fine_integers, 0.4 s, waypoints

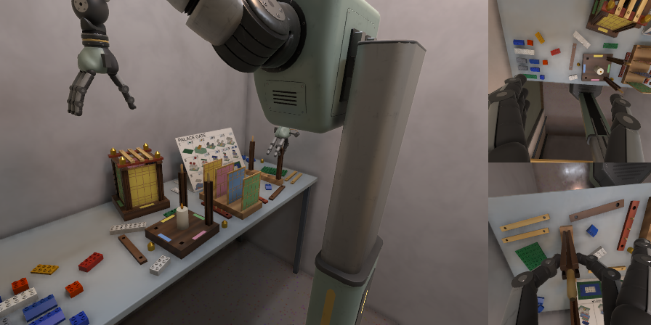R 433 -543 191, 0 5 -100, 1 100 5, 16, tips 0 -19 144, 23 97 134, 0 15 146, -23 97 134. L 503 311 498, 1 0 -100, 0 -100 0, 126, tips 0 76 145, 23 -74 147, 0 -74 147, -23 -74 147. Base. Camera -227 610 604, 58 -74 -34, -77 -63 4
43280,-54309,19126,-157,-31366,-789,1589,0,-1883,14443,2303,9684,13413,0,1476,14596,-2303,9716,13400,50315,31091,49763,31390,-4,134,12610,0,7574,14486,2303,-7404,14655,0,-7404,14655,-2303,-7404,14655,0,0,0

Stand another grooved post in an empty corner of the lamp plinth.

43361,-54394,22044,-155,-31368,-788,89,0,-533,13909,2303,8675,14065,0,-706,13595,-2303,8561,14112,50308,31076,49773,31375,-3,138,12610,0,7574,14486,2303,-7404,14655,0,-7404,14655,-2303,-7404,14655,-11,-17,2
